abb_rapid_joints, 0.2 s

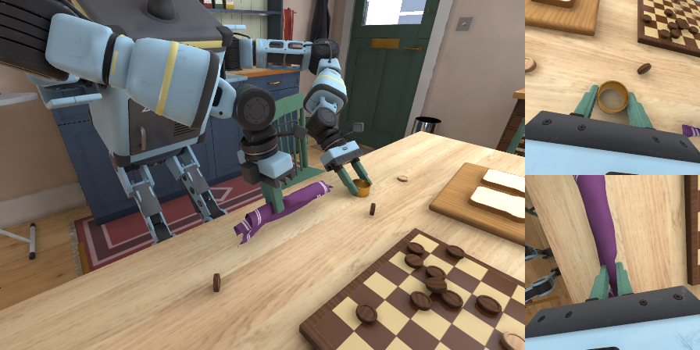R joints 134 16 -118 86 -77 55 -18, 577 -41 74, 14 17 -98, 98 -13 11, 14. L joints 121 47 -120 106 -159 44 -89, 630 240 21, 75 -10 -65, -14 -99 -1, 50. Torso joints 361. Base. Camera 882 -373 388, -63 61 -48, 70 71 -1
T_ROB_R: MoveAbsJ [134.3,16.1,-118.3,85.8,-76.8,55.4,-18.5], vmax, fine, tool0;
T_ROB_R: g_MoveTo 14.1;
T_ROB_L: MoveAbsJ [120.7,47.5,-120.3,106.0,-159.1,44.5,-88.6], vmax, fine, tool0;
T_ROB_L: g_MoveTo 49.9;
Set_torso [360.7];
Set_base [0.0,0.0,0.0];

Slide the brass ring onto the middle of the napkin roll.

T_ROB_R: MoveAbsJ [130.4,15.6,-117.4,82.5,-73.3,56.8,-22.3], vmax, fine, tool0;
T_ROB_R: g_MoveTo 7.3;
T_ROB_L: MoveAbsJ [120.7,47.4,-120.3,105.9,-159.1,44.6,-88.6], vmax, fine, tool0;
T_ROB_L: g_MoveTo 40.3;
Set_base [0.1,-0.1,0.0];
